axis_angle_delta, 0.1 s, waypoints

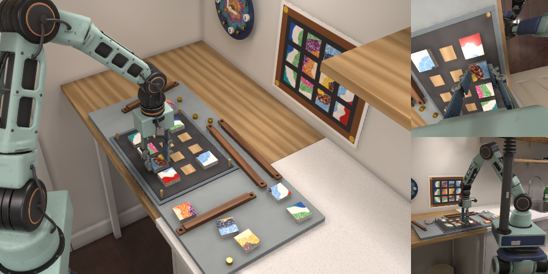R 325 330 52, 0 1 -100, -91 -42 0, 47. Base. Camera 324 -676 1000, 11 75 -65, 99 -14 0

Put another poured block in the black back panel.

position: 0.0 0.0 0.0; rotation: -0.99 0.14 -0.03 0.5; gripper: 5.2
